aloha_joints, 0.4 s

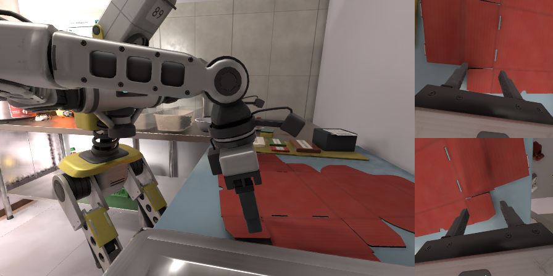R joints 102 30 -105 76 -78 68 16, 573 -131 57, 19 19 -96, 47 -88 -8, 69. L joints 110 43 -109 119 -95 77 101, 431 156 59, 27 5 -96, 42 -90 8, 69. Torso joints 283. Base. Camera 677 -424 249, -53 81 -24, 83 55 1
[1.925, 0.747, -1.899, 2.071, -1.667, 1.346, 1.767, 0.62, 1.775, 0.528, -1.835, 1.329, -1.359, 1.187, 0.283, 0.63, 0.283, 0.000, 0.000, 0.000]

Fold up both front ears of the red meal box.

[1.909, 0.728, -1.906, 2.191, -1.699, 1.382, 2.021, 0.62, 1.743, 0.525, -1.826, 1.325, -1.357, 1.174, 0.184, 0.63, 0.283, 0.000, 0.000, 0.000]
